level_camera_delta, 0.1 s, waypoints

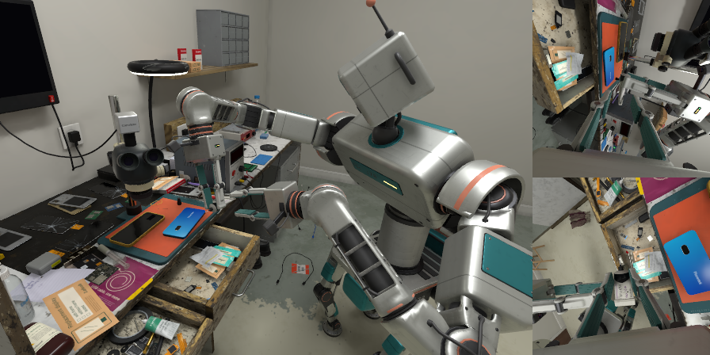R -129 408 700, 20 93 -30, -81 33 48, 33. L -57 402 683, -75 34 56, -27 -94 20, 42. Camera 654, 1 43 90, 100 -3 0

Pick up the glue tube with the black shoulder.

R503499497499500499499 L499500501500499499500
